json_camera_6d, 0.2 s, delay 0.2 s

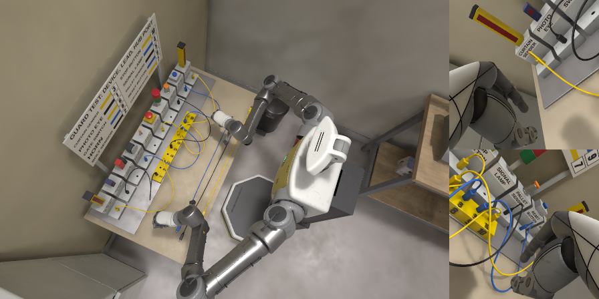R -36 -165 1558, -3 -8 100, -77 -63 -8, 12, tips 15 30 134, 16 71 135, 7 47 80, -11 44 72. L -305 360 1349, -32 59 74, 94 31 17, 13, tips 15 -30 134, 17 -71 135, 7 -47 80, -11 -44 71. Base. Camera 1580, 10 -33 -94
{"right": {"position": [-0.036, -0.165, 1.558], "rotation": [-0.636, 0.771, 0.039, -0.771, -0.632, -0.076], "gripper": 0.012, "thumb": [0.015, 0.030, 0.134], "index": [0.016, 0.071, 0.135], "middle": [0.007, 0.047, 0.080], "ring": [-0.011, 0.044, 0.072]}, "left": {"position": [-0.305, 0.360, 1.349], "rotation": [0.130, -0.749, 0.649, 0.938, 0.305, 0.165], "gripper": 0.013, "thumb": [0.015, -0.030, 0.134], "index": [0.017, -0.071, 0.135], "middle": [0.007, -0.047, 0.080], "ring": [-0.011, -0.044, 0.071]}, "base": [0.000, 0.000, 0.000]}

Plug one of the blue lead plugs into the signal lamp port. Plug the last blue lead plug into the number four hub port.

{"right": {"position": [0.035, -0.208, 1.636], "rotation": [-0.396, 0.832, 0.388, -0.906, -0.423, -0.017], "gripper": 0.012, "thumb": [0.016, 0.030, 0.134], "index": [0.016, 0.071, 0.135], "middle": [0.007, 0.047, 0.080], "ring": [-0.011, 0.044, 0.072]}, "left": {"position": [-0.243, 0.384, 1.408], "rotation": [0.181, -0.427, 0.886, 0.911, 0.413, 0.013], "gripper": 0.012, "thumb": [0.015, -0.030, 0.134], "index": [0.016, -0.072, 0.135], "middle": [0.007, -0.047, 0.080], "ring": [-0.011, -0.044, 0.071]}, "base": [0.000, 0.000, 0.000]}
